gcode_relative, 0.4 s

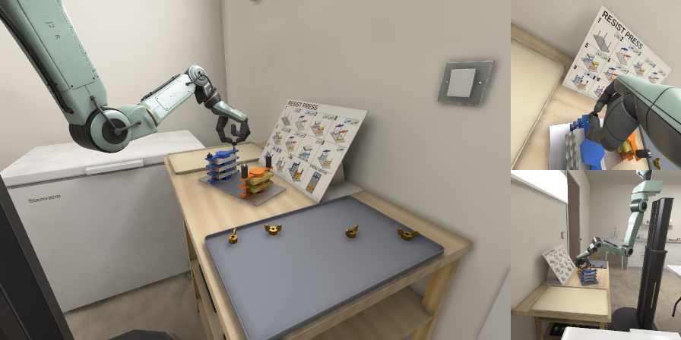R 549 239 128, 0 0 -100, 97 -26 0, 5, tips 22 37 129, 24 69 131, 8 54 78, -13 51 69. Base. Camera 247 -593 373, 39 84 -37, 90 -42 -2

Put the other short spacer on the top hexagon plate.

G91 G1 X-0.6 Y0.1 Z-6.1 A0.0 B0.0 C0.0 S0.0
